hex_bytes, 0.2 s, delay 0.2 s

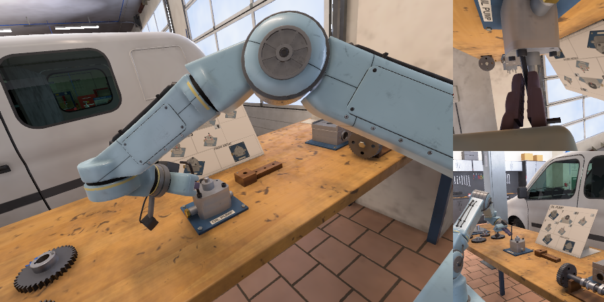R -126 240 447, 51 57 65, -82 8 57, 5. Base. Camera 351, -6 35 94, 99 16 0

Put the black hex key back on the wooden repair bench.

7907EA7A37E181382FFFF800800800
